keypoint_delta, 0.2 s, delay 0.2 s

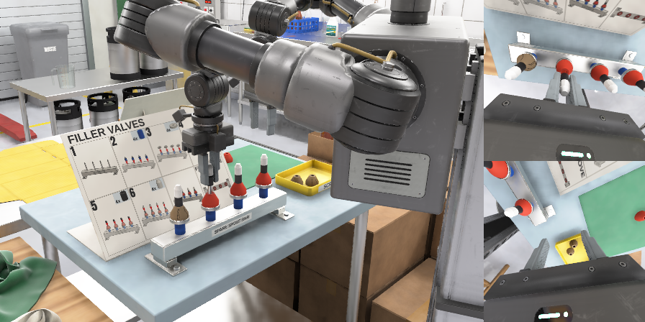R 55 406 1289, 0 100 0, -56 0 83, 62. L -74 451 1048, 0 100 0, 77 0 64, 17. Base. Camera 615, 0 36 93, 100 0 0

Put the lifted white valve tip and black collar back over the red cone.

R500500500 L500510500493499495506499506 B500500500
